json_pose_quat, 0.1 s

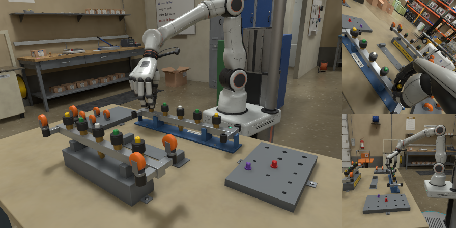R 557 -39 104, -1 0 -100, 84 55 -1, 22, tips 21 46 176, 34 89 178, 8 90 178, -14 57 90, -30 56 82. Base. Camera 1085 815 402, -56 -76 -33, -79 61 -5
{"arm": {"position": [0.557, -0.039, 0.104], "rotation": [0.006, -0.475, -0.880, 0.001], "gripper": 0.022, "thumb": [0.021, 0.046, 0.176], "index": [0.034, 0.089, 0.178], "middle": [0.008, 0.090, 0.178], "ring": [-0.014, 0.057, 0.090], "little": [-0.030, 0.056, 0.082]}, "base": [0.000, 0.000, 0.000]}

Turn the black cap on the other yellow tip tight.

{"arm": {"position": [0.557, -0.038, 0.104], "rotation": [0.001, -0.569, -0.823, 0.002], "gripper": 0.007, "thumb": [0.023, 0.068, 0.169], "index": [0.032, 0.077, 0.174], "middle": [0.008, 0.079, 0.174], "ring": [-0.014, 0.057, 0.087], "little": [-0.029, 0.057, 0.078]}}
